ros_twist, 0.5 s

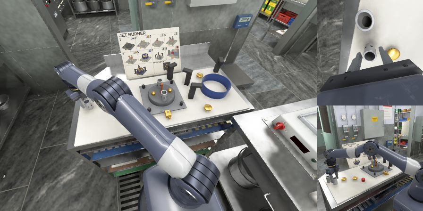R 576 417 59, -1 0 -100, 59 -81 -1, 53. Base. Head -14 52. Camera 14 137 647, 60 -15 -79, -24 -97 0

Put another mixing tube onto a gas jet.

twist: {linear: {x: -0.001, y: 0.001, z: 0.000}, angular: {x: 0.00, y: 0.00, z: 0.00}}
gripper: {position: 0.000}
cmd_vel: {linear: {x: 0.000, y: 0.000}, angular: {z: 0.000}}
head: {pan: 0.00, tilt: 0.00}
